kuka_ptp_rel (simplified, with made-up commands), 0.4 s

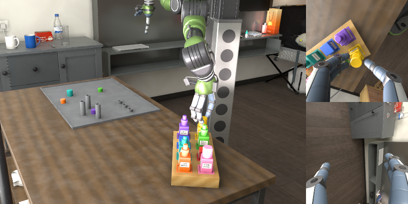R joints 66 -17 125 0 -109 0, 225 -539 275, 26 -58 -77, 31 -71 63, 126, tips 0 -75 146, 12 74 147, -12 74 147. L joints 78 9 72 -24 -112 -40, 117 599 113, 1 2 -100, -75 -66 -2, 35, tips 0 26 145, 12 -25 147, -12 -26 146. Torso joints 831. Base. Camera 430 1627 574, -12 -92 -36, -99 12 2

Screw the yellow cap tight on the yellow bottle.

L: PTP_REL {A1 0.07, A2 0.24, A3 -0.76, A4 0.04, A5 0.50, A6 0.16}
L: GRIP(25.3)
L: SET_thumb({thumb_x 0.0, thumb_y -4.8, thumb_z 0.2})
L: SET_index({index_x 0.0, index_y 4.9, index_z -0.1})
L: SET_middle({middle_x 0.0, middle_y 3.5, middle_z 0.1})
